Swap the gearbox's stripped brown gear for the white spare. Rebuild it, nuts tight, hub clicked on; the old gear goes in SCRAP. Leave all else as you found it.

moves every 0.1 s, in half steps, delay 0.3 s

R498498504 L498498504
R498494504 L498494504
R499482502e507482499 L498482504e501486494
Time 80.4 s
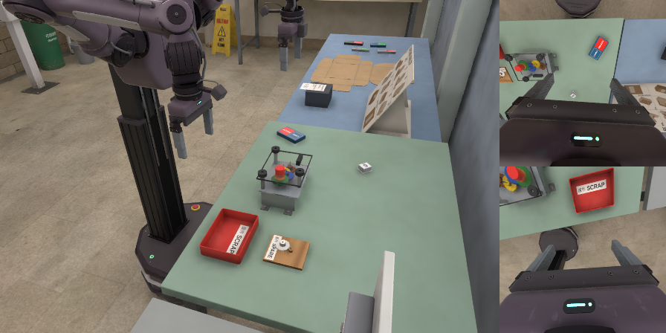C536 R462618439500600500456500410110e389530446 L528602530500600500544500590110e503523601

R499466502e507464499 L498468504e503468495
R498452504e506454501 L498454504e500458496
R497446505e505454503 L498448504e496456494
R498448504e505454503 L498448504e496458494
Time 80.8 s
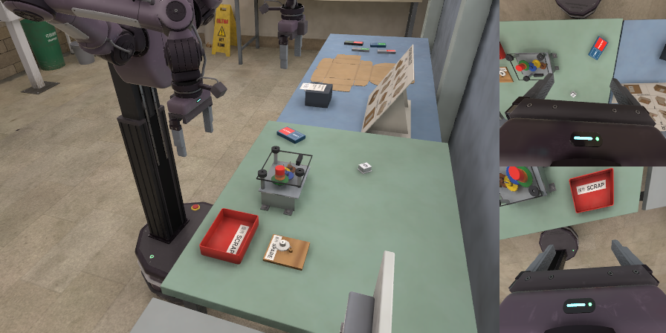C536 R462615439500600500456500410110e389529446 L528599529500600500544500590110e503521601

R499456502e507458499 L498458504e501462494
R499460502e507458499 L499462502e503462495
R498458504e507458499 L501460503e501460494
R498458504e507458499 L500460504e503462495
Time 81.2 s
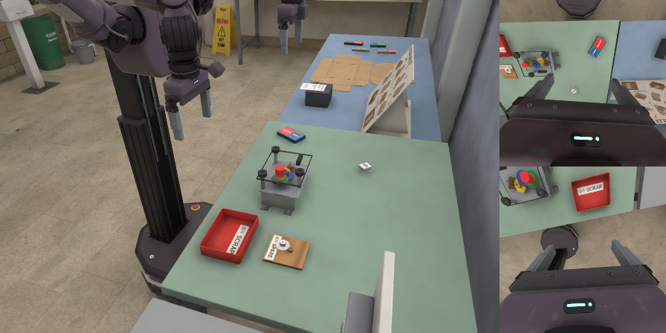C536 R462604439500600500456500410110e389519447 L528588530500600500544500590110e502511601

R498462504e507460499 L497462505e503464495
R498472504e508464497 L497472505e504468496
R498486504e508478497 L498486504e504482496
hold
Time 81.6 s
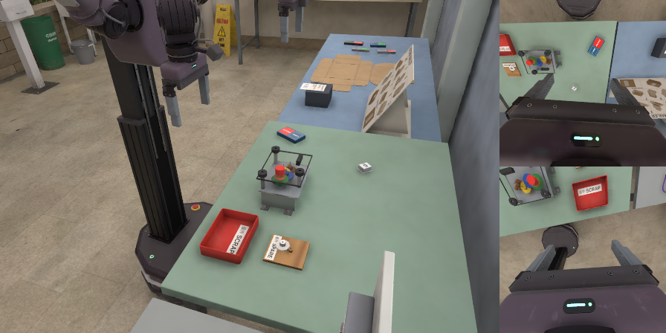C536 R462596439500600500456500410110e389510447 L529579530500600500544500590110e502502601

hold
hold
hold
hold
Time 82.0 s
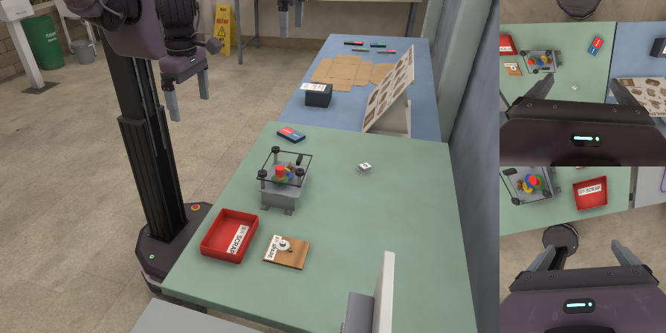C536 R462593439500600500456500410110e389505446 L528577530500600500544500590110e503498601

B501497499
B503490498
B506482497
B509474496
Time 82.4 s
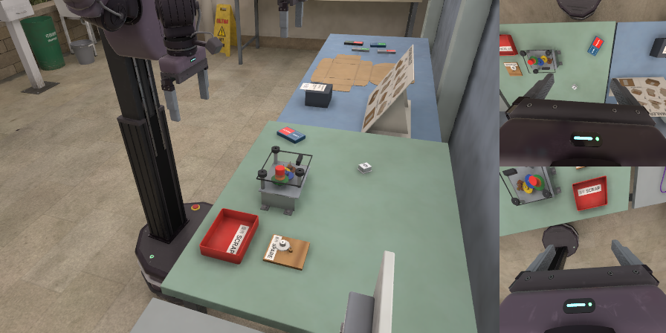C536 R462593439500600500456500410110e389505446 L528577530500600500544500590110e503498601

B511467495
B513460494
B514455493
B516451492
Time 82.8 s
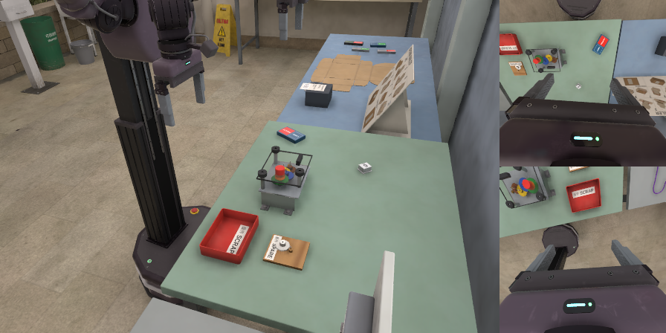C536 R460593430500600500455500411110e388505439 L527577520500600500545500589110e502498593

B517448491
B518445491
B518443491
B518442490
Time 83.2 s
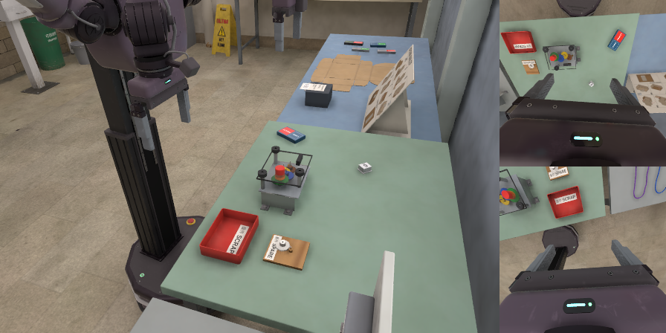C536 R454593407500600500453500412110e382505420 L523577495500600500547500588110e500498571

B518443490
B518445491
B517447492
B516451492
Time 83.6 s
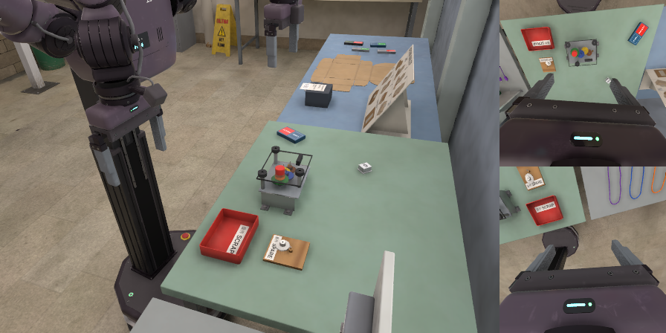C536 R445593379500600500451500413110e374505395 L517577466500600500549500587110e496498542

B514456493
B512461493
B511467494
B509475496
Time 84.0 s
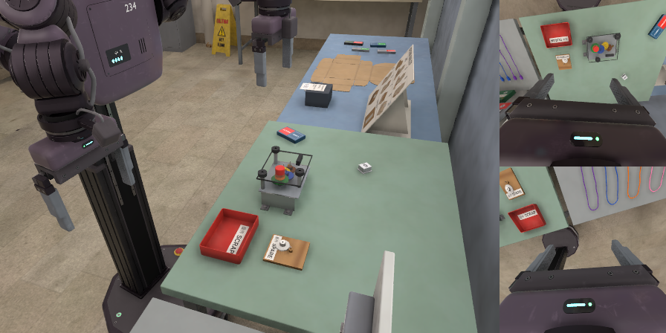C536 R437593354500600500448500414110e366505371 L510577439500600500552500586110e492498516

B506482497
B503489498
hold
hold
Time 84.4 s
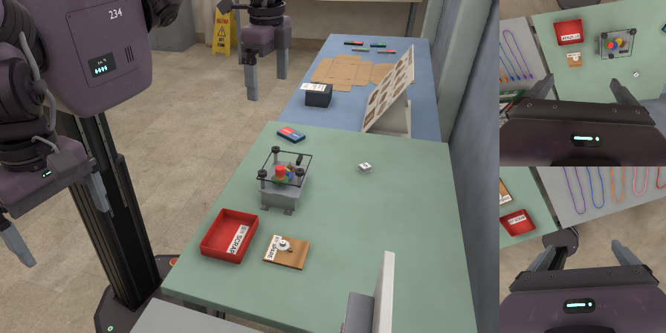C536 R431593340500600501447500415110e360505357 L506577423500600500553499585110e489498499

hold
hold
hold
L500512509500502500460
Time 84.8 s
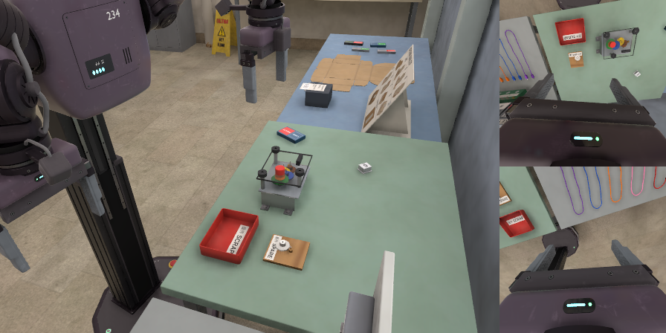C536 R431593339500600500447500415110e359505354 L506577422500600500553500585110e488498496

L504526527500506500460
R499496506 L510544547500522500460
L513562563500538500460
L514572565500548500460
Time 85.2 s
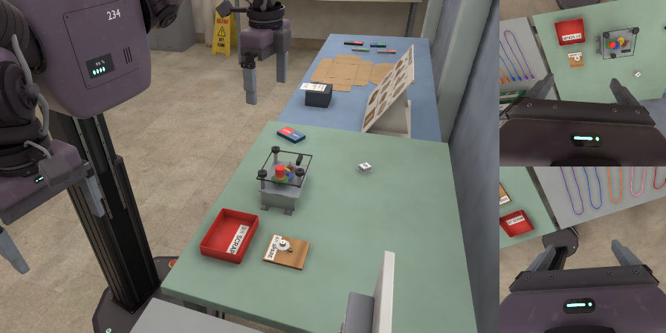C536 R431593338500600500447500415110e359505354 L506579423500600500554500584110e489498496

L515576564500552500466e519520539
L512580560500556500500e523530539
L510582556500556500500e530548538
L511584555500556500500e535562538
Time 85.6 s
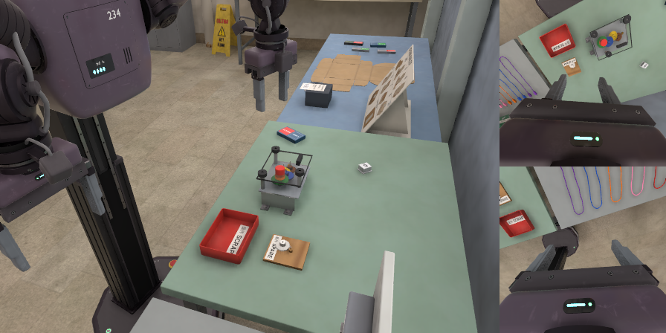C536 R431593339500600500447500415110e359505354 L509593435500600500576500565054e494503506

L511586553498556499500e535570538
L511588548498556499500e530570533
L509590545500556500500e525566522
L508592538500556500500e521566515
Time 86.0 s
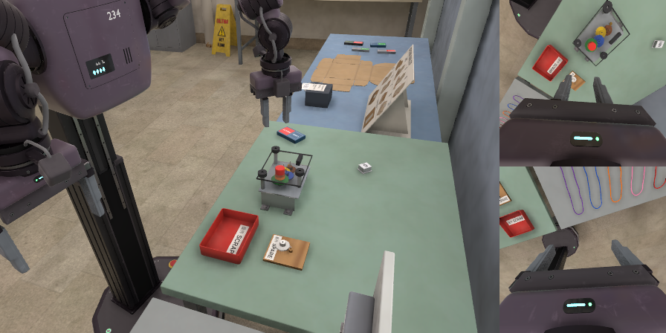C536 R431593338500600500447500415110e359505354 L512611447500600500596500527042e500512515

L505592530500554500500e519570507
L503582521501542498500e514560503
L503566513499528497500
L501546507498516499500
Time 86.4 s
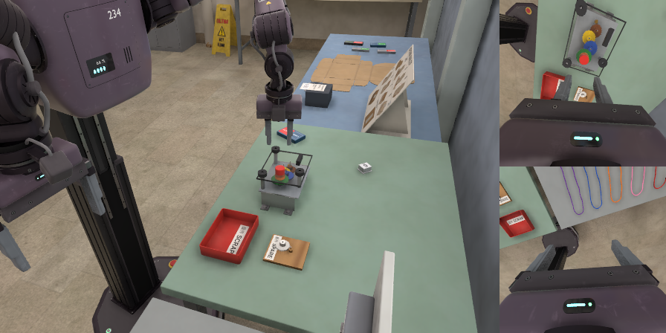C536 R431593339500600500447500415110e359505354 L514632456500600500599500485042e505527522

L498528504500506500500e505522494
L498512504500502500500
hold
hold
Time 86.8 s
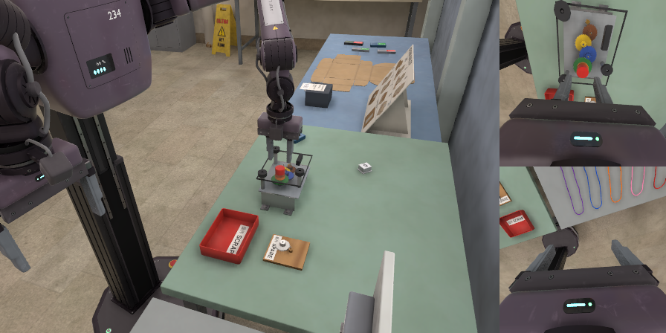C536 R431593339500600500447500415110e359505354 L515645458500600500594500467042e507537522

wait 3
L496498503
hold
L498498504
hold
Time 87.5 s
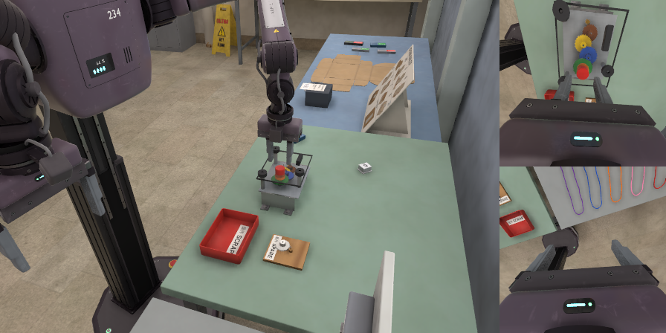C536 R431593339500600500447500415110e359505354 L515646458500600500594500466042e508539522

hold
L500510504
L500522504
L500532504
L501534503
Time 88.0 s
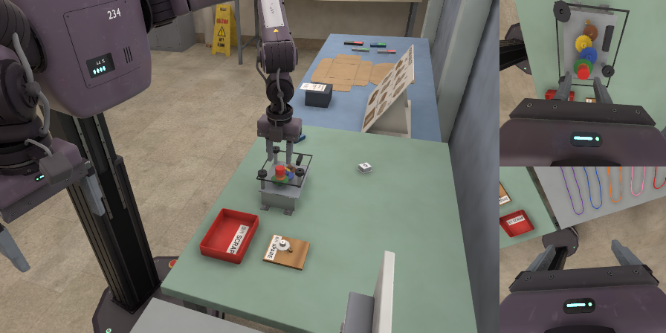C536 R431593339500600500447500415110e359505354 L515646459500600500594500466042e508538522

L499528502e504526493
L497518501e502528496
L498510504e501516498
Le501506498
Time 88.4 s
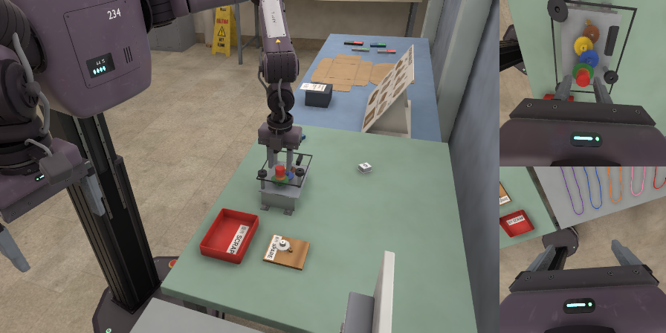C536 R431593339500600500447500415110e359505354 L515653459500600500594500466042e508542521

hold
L497498501500500500460
L499498502500500500460
L499498502500500500460
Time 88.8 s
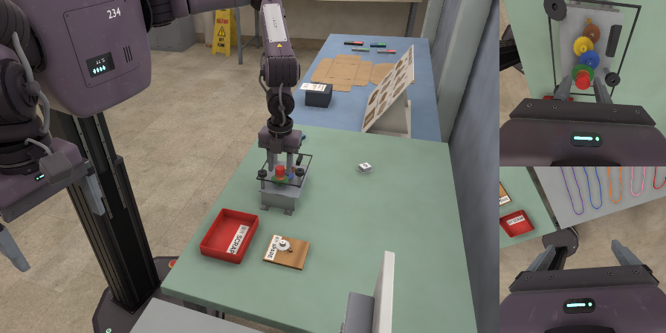C536 R431593339500600500447500415110e359505354 L515655459500600500594500466042e508545521

L499500502
hold
L499498502500500500472
hold
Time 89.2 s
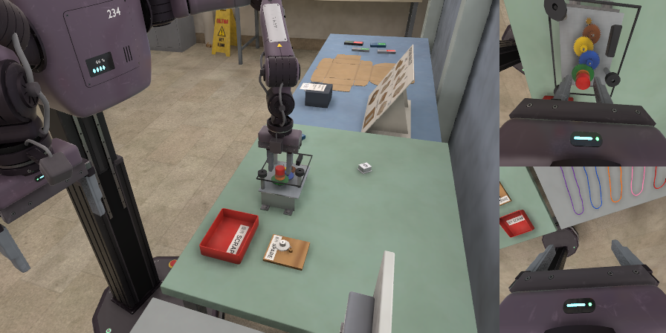C536 R431593339500600500447500415110e359505354 L515655459500600500594500466035e509545521

hold
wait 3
L497490501
L497480501
L499472502
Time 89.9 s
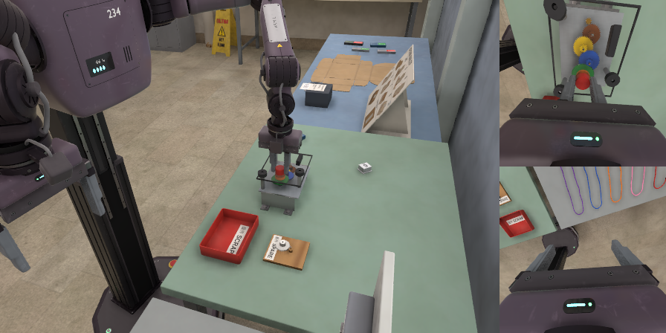C536 R431593339500600500447500415110e359505354 L515655459500600500594500466027e509545521

L497462501
L496464500
L497466492
L496478469
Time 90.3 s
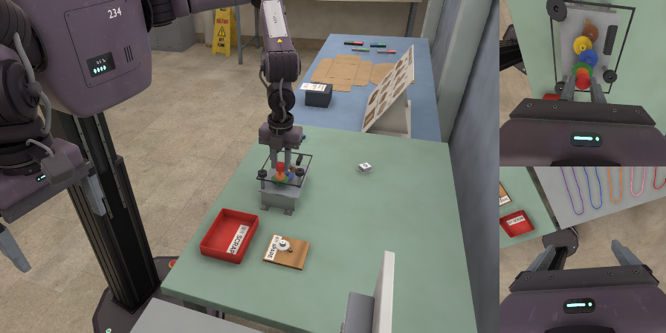C536 R431593339500600500447500415110e359505354 L515651459500600500594500466027e508544522

L490496444
L487526424
L486552417e505528402
L486576426
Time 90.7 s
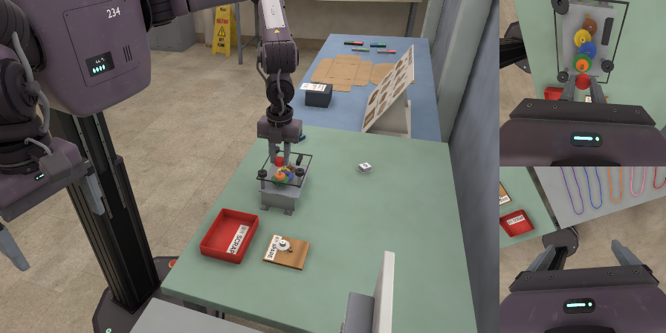C536 R431593339500600500447500415110e359505354 L514645454500600500594500466027e508541521

L488586440
L491588460
L496584476
L498568490
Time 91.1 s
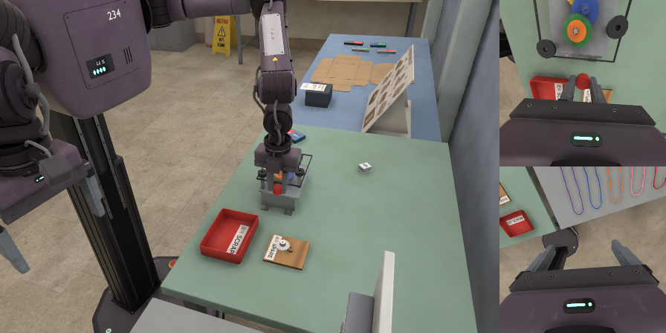C536 R431593338500600500447500415110e359505354 L512658437500600501594501466027e509548502

L498548499
L499530502
L499518502500500500515
L499508502
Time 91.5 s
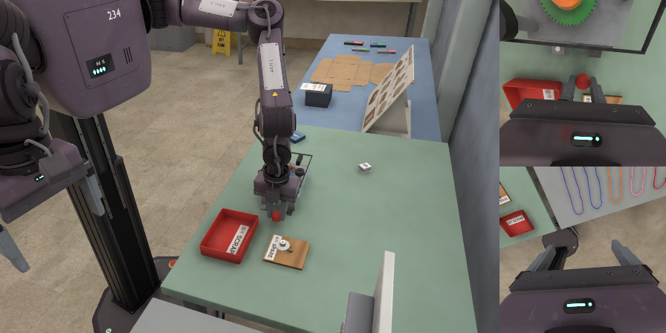C536 R431593339500600500447500415110e359505354 L511675432500600501594500466027e507560491

hold
L500500504
Le499496493
hold
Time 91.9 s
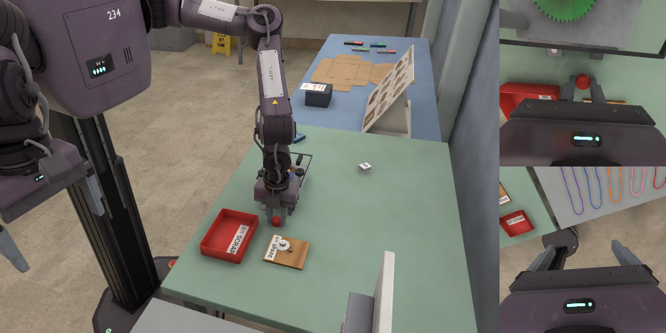C536 R431593339500600500447500415110e359505354 L511679431500600501594500466027e506563489

hold
hold
L499482502
L499462502498504499496
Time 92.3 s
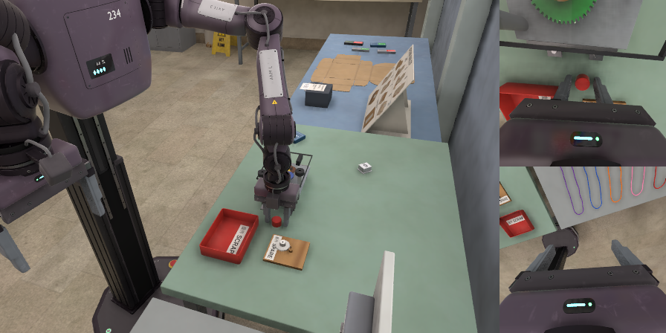C536 R431593339500600500447500415110e359505354 L511679432500600501594500466042e506562489

L499446502498526499500
L497438505500554500500
L498438508500580500500
L497444510500596500500e501438498
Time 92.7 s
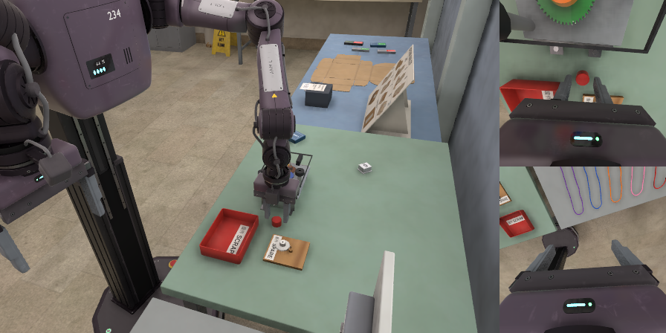C536 R431593338500600500447500415110e359505354 L511674431500600500593500463042e507560490

L496448512500604500500e499452502
L495448513502606501500e500458509
L495450520502604501500e501466516
L493450523500604500500e500464522
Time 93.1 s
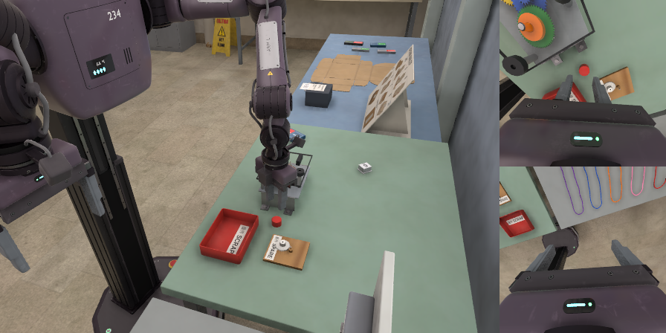C536 R431593339500600500447500415110e359505354 L511661433500600500553500415038e508547492

L489454530500604500500e501472530
L487460534500606500500e500472531
L486468540499606502500e501482538
L484476546500604500500e502492546
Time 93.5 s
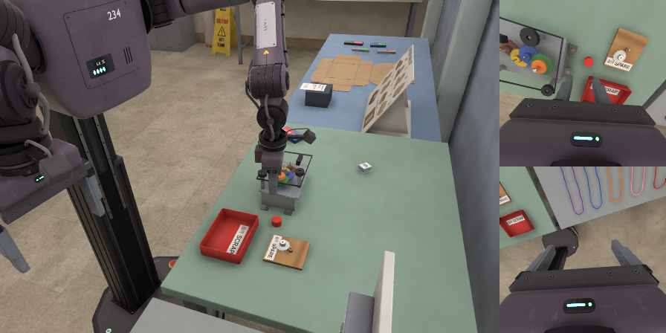C536 R431593339500600500447500415110e359505354 L509650436500600500476500403038e508539497

L484488550500604500500e502500550
L483500552500604500500e501506547
L484512550500600500500e502518546
L484522546502590501500e503538542
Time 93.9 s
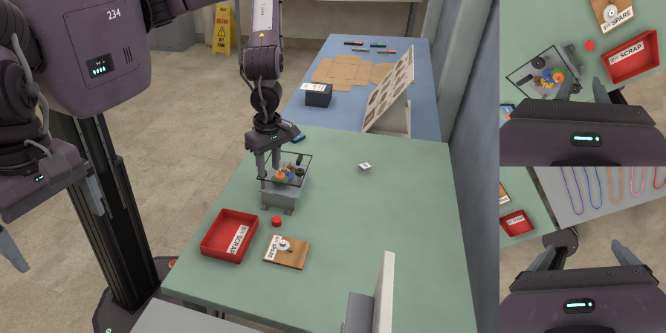C536 R431593339500600500447500415110e359505354 L506644445501600500414501449038e508534506

L488524532502560501500e503540533
L493522519500526500500e502528514
L496512507500508500500e501514503
hold
